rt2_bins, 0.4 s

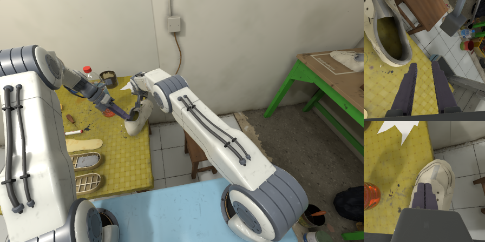R 942 101 102, 50 15 -85, -22 -93 -29, 0. L 765 164 160, -13 -54 -83, -51 -69 52, 25. Camera 235 -13 744, 61 -11 -78, -18 -98 0

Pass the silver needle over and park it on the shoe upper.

0 131 126 113 128 126 125 255 128 128 128 128 128 128 175
